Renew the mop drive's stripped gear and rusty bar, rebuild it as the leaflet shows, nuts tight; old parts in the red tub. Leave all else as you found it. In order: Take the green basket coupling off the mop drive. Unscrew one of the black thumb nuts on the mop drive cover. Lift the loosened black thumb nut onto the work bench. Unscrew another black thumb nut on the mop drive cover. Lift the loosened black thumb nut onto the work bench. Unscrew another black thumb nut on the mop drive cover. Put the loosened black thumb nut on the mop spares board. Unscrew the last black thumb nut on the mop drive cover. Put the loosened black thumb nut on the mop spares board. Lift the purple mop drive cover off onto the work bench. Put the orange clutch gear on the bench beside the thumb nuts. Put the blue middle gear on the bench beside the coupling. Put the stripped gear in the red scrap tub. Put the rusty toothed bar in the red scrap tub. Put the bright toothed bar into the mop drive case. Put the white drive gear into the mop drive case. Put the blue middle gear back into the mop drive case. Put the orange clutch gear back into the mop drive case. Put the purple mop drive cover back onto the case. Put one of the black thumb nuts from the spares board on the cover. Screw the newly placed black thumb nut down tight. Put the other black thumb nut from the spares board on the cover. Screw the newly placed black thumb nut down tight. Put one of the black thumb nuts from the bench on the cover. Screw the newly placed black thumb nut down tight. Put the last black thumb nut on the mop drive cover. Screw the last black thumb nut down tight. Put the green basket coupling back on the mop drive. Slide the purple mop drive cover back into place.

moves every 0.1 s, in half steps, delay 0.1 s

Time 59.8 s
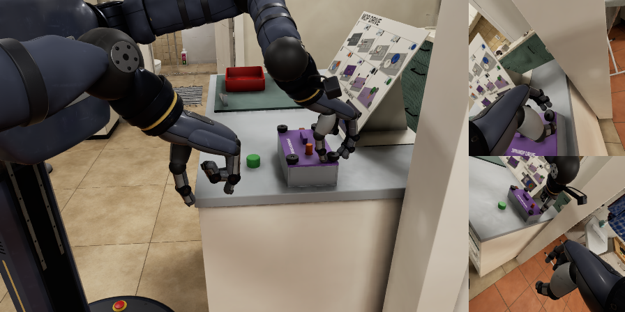C526 R486568358500600500590500543027t515517624i515575625m506543574r490541566l479539559e412518286 L543582411500600500403500477032t515476624i524430625m506429625r490459562l478460555e506510484

L498500500498604500500r500500502e477504590
L498498502498600500500r500500502l501500502
L500498502498586500500e480494552
L502500502498574500500r500500502l500500502
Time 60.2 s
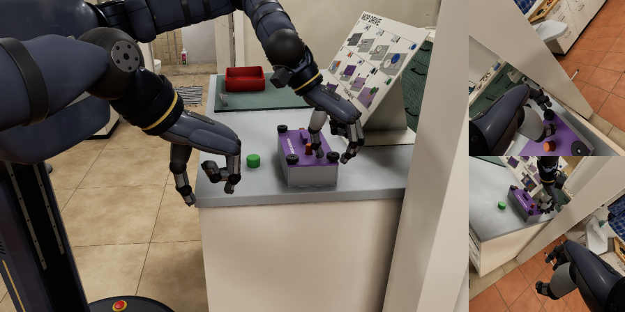C526 R486568358500600500590500543027t515517624i515575625m506543574r490541566l479539559e412518286 L542582411500600501414499551032t515477624i524430625m506429625r490459565l479460557e501510500

L502498500498568500500
L502500500498564500500
L502500500500562500500
L502500502500562500500l501501501e506546501
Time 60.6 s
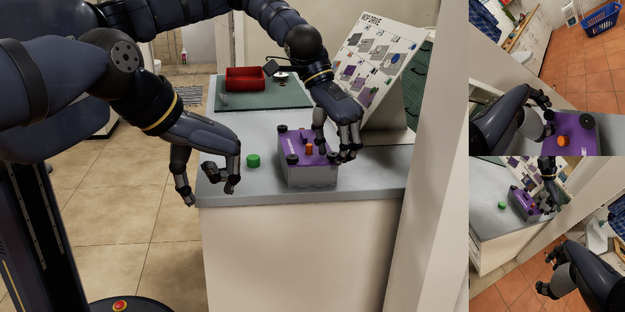C526 R486568358500600500590500543027t515517624i515575625m506543574r490541566l479539559e412518286 L542582411500600501450500587032t515477624i524430625m506429625r490459566l478460559e500513503

L502498500500566500500e508572499
L500500500500574500500e513582485
L500502502500580500500
L500500500498566500500
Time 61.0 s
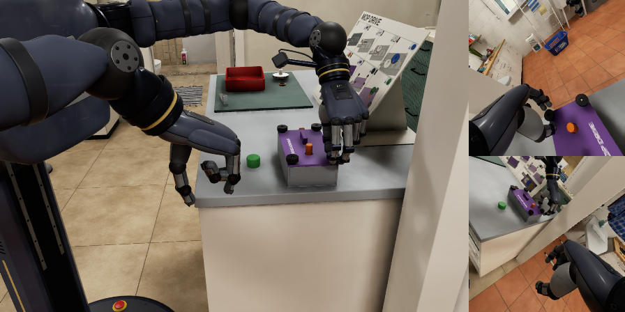C526 R486568358500600500590500543027t515517624i515575625m506543574r490541566l479539559e412518286 L542582411500600501501499600032t515477624i524430625m506429625r490459566l479461560e503528500

L500498498498542500500
L498500500500520500500
L500500500
hold
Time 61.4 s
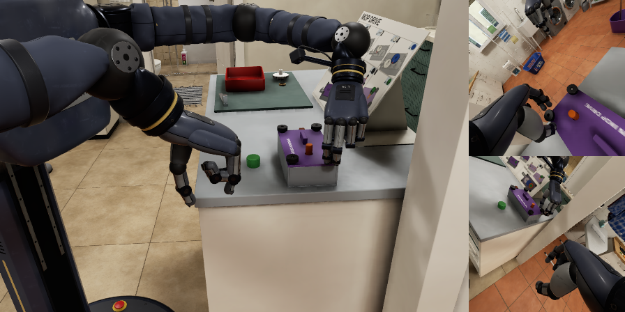C526 R486568358500600500590500543027t515517624i515575625m506543574r490541566l479539559e412518286 L542582411500600499528501596032t515477624i524430625m506429625r490459566l479461560e504530496

hold
Lt500499500i500502500m500503500
Lt500496500i500505500m500505500
Lm500505500
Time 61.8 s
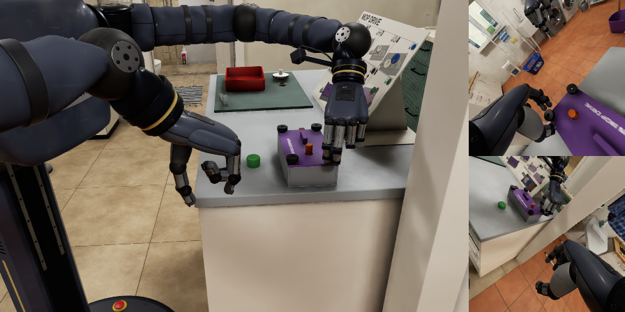C526 R486568358500600500590500543027t515517624i515575625m506543574r490541566l479539559e412518286 L542582411500600500528500596029t515476624i524432625m506432625r490459566l479461560e504530496

L500500502500498500500i500505500m500505500
Lt500497501i500505500m500505500
Li500505500m500505500
L500500500502498500500t500496500i500505500m500501500
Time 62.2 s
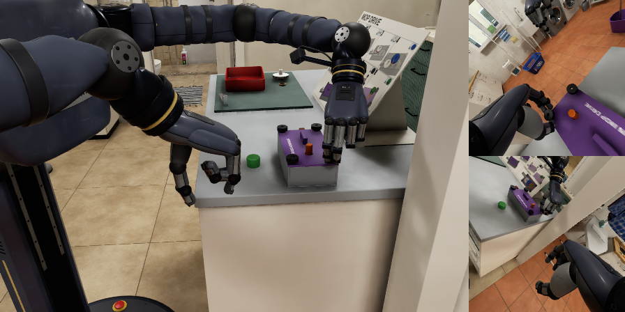C526 R486568358500600500590500543027t515517624i515575625m506543574r490541566l479539559e412518286 L542582411500600500527500596020t515472625i524438626m506437626r490459566l479461560e504530496

L500500500502492500500t500494500i500501500
L500500502500462500500t500498499i500501499m500502499
L500500502500432500500t501491498i499504499m500506498r500500499l500500499e482476548
L498500500500422498500t502485495i498509497m499510496r500500497l500500497
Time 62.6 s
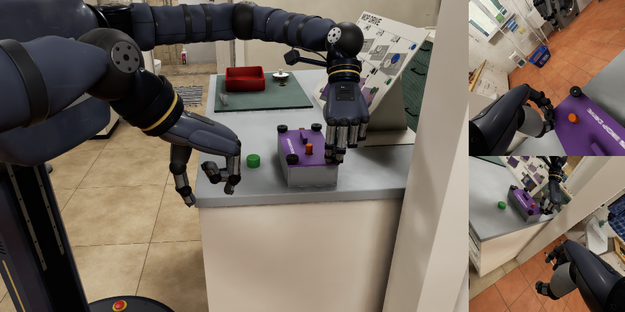C526 R486568358500600500590500543027t515517624i515575625m506543574r490541566l479539559e412518286 L543582411500600501500499600017t514470624i524438625m506437626r490459566l479461560e502527501

L498500500498426498500t503481494i498511497m499511496l501500497
L498498500498430500500t503481493i498511496m499511495r500500497e490464519
L498498498500430500500r500500497l501499497e495474508
L498500498500426500500e502496496
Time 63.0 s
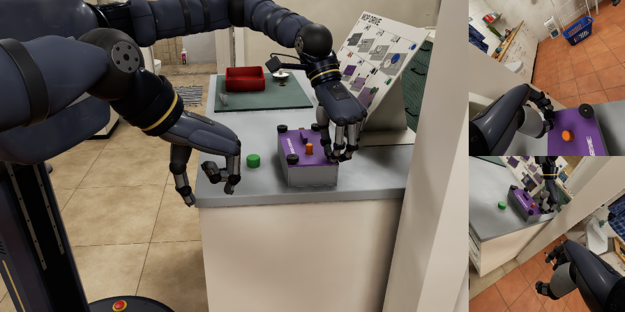C526 R486568358500600500590500543027t515517624i515575625m506543574r490541566l479539559e412518286 L542582411500600500447500585014t514468624i524440625m505438625r490459562l479461556e500521505

L498498500500424500500t504482494r500500497
L498498500500420500500r500500497l500500498
L500498498502408500500
L500498498502398500500m500510496r500499497l500500498
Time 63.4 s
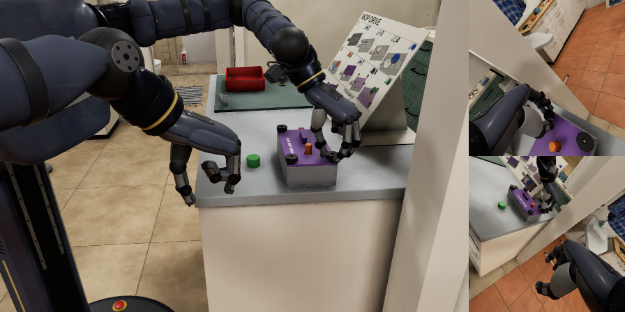C526 R486568358500600500590500543027t515517624i515575625m506543574r490541566l479539559e412518286 L542582411499600500411500547014t515468624i524440625m505439625r490460560l479460554e501521503

L500498498500392500500e527496413
L500498496502388500500
L500498496502388500500t503481494r499499498l500499499
L498500496502390500500e513502395
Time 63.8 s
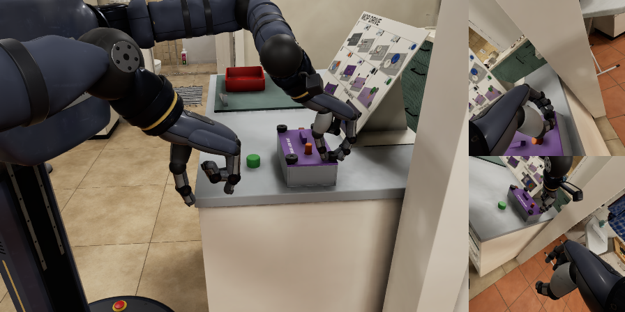C526 R486568358500600500590500543027t515517624i515575625m506543574r490541566l479539559e412518286 L542582411500600499410500457014t515469624i524440625m505439625r490458557l479460552e508522480

L498500498502390502500e503468395
L498498498502402502500e494448406
L498498498502444502500r500499499l500499500
L498498498
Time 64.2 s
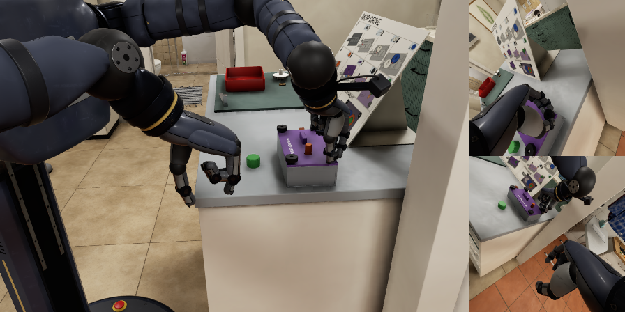C526 R486568358500600500590500543027t515517624i515575625m506543574r490541566l479539559e412518286 L542582411500600500455500411014t515468624i524440625m505439625r490458556l478459551e508516463

L498498502500498500500
hold
hold
Lt502485495i498508497m500507497e498486498
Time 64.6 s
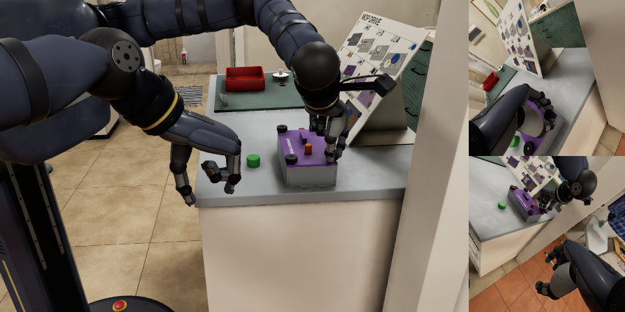C526 R486568358500600500590500543027t515517624i515575625m506543574r490541566l479539559e412518286 L542582411500600500455500411014t515469624i524440625m505439625r490457556l478458551e508516462

L500498500t500495499i499503499m500502499
L500498500500504500500t500501500i500499500m500499500e498486496
L500498500500514500500t500502500i500498500m500498500e498484502
L500498500500548500500t500503500i500497500m500497500
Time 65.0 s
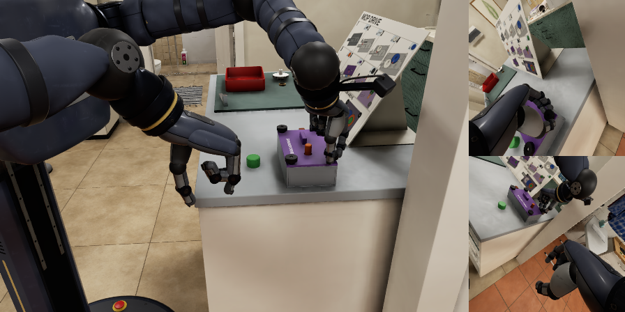C526 R486568358500600500590500543027t515517624i515575625m506543574r490541566l479539559e412518286 L542582411500600500451500413018t515471624i524438625m505437626r490457556l478458551e507512462

L500500500500586502500t500504500i500496500m500496500
L498500502500604500500t500506500i500493500m500493500r500502504l501502502
L498500504500606500500t500504500i500494500m501494500r500501504l501502505
L498500502500606500500r500502507l500501504e486494596
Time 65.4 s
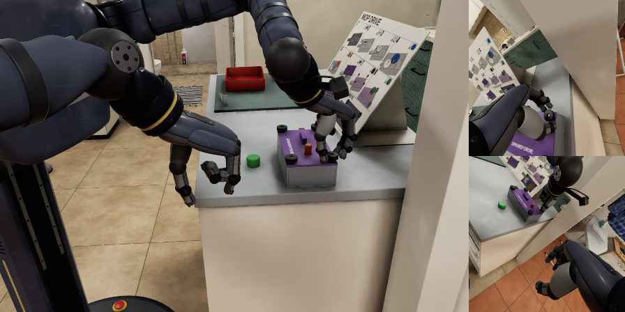C526 R486568358500600500590500543027t515517624i515575625m506543574r490541566l479539559e412518286 L542582411500600501406500467030t515476624i524432625m506431626r490459559l479460553e506510479

L498500500498604500500l500501503
L498500500498604500500r500500504l500500502e477504590
L498498502498600500500r500500502
L500498502498588500500r500500502l501500502
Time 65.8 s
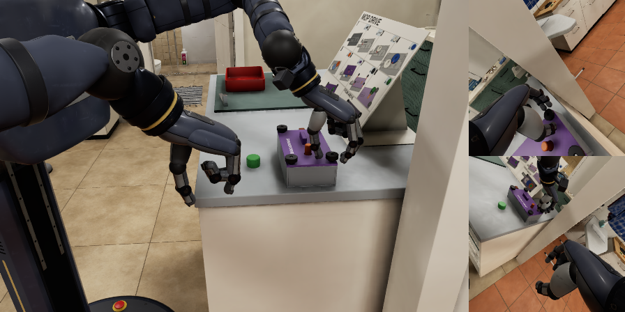C526 R486568358500600500590500543027t515517624i515575625m506543574r490541566l479539559e412518286 L542582411500600501406500535032t515477624i524430625m506429626r490459563l478461556e503510494

L502500502498576502500r500500502
L502502502500570502500r500500502l500500502
L502500502498566500500l500500502
L502500500498564500500
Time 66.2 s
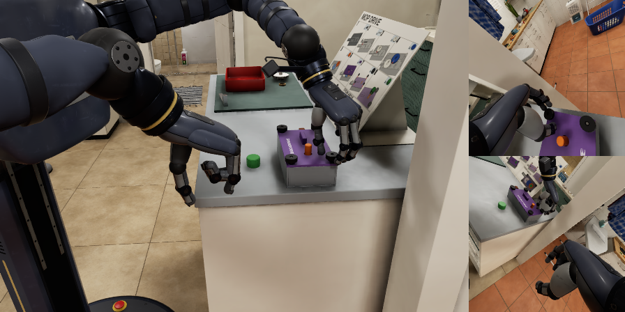C526 R486568358500600500590500543027t515517624i515575625m506543574r490541566l479539559e412518286 L542582411500600501441499581032t515477624i524430625m506429626r490459566l478461559e500512503

L502500500498564500500e504546504
L500500500500570500500e508570497
Re500500500 L500500500500578500500e512580479
L500500500500580500500
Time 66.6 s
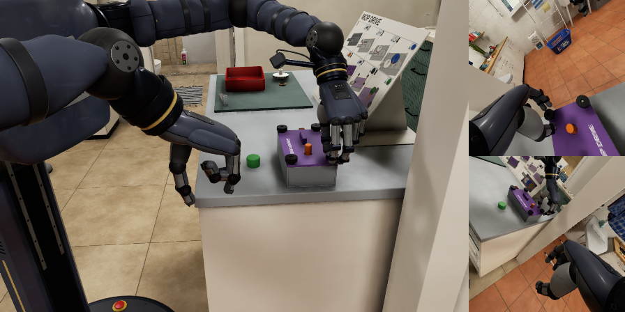C526 R486568358500600500590500543027t515517624i515575625m506543574r490541566l479539559e412518286 L542581411500600500497500600032t515477624i524430625m506429626r490460566l478461560e502526502

L500500500500560500500
L500500500500536500500
L500500502500516500500
hold
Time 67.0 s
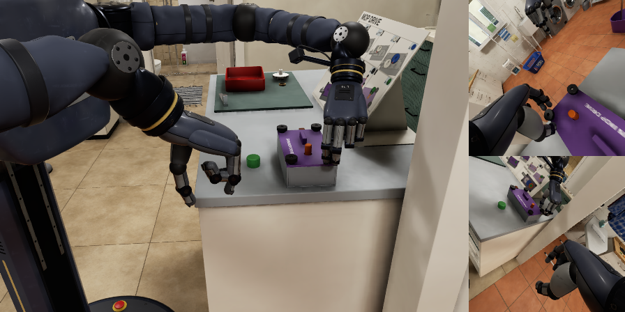C526 R486568358500600500590500543027t515517624i515575625m506543574r490541566l479539559e412518286 L542582411500600500528500596032t515477624i524430625m506429626r490460566l478461560e504530496

hold
L500500500500500500500
L500500498
Lt500496500i500504500m500505500
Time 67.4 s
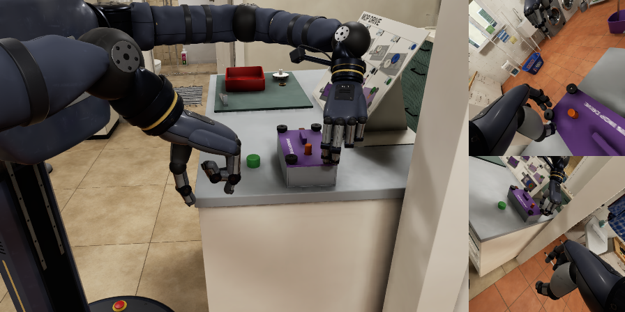C526 R486568358500600500590500543027t515517624i515575625m506543574r490541566l479539559e412518286 L542582411500600500528500596032t515477624i524430625m506429626r490460566l478461560e504530496

Lt500495500i500505500
Li500505500m500506500
L500500500500498500500t500496500i500505500m500506500
Lt500496500i500505500m500506500
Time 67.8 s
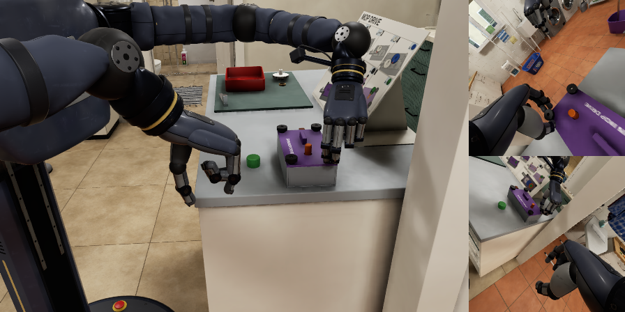C526 R486568358500600500590500543027t515517624i515575625m506543574r490541566l479539559e412518286 L542582411500600500528500596021t515472624i524436625m506436626r490460566l478461560e504530496

Lt500496500i500505500m500506500
L500500502500498498500t500498500i499502500m500502499
Lt501490497i499504498m500505497r500500498l501500498
L500500502500492500500t502482494i498508497m499508495r500500497
